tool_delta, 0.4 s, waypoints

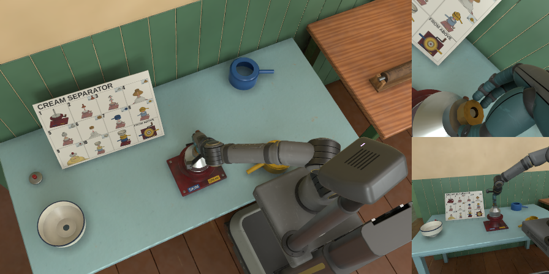R 44 1338 570, 0 100 -1, -29 1 96, 34, tips 12 16 104, 18 62 105, 3 62 105. Base. Camera 2266, 5 91 42, 100 -5 0

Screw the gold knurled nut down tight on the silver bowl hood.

R500498501500499406501t500500500i500500500m500500500 B500500500
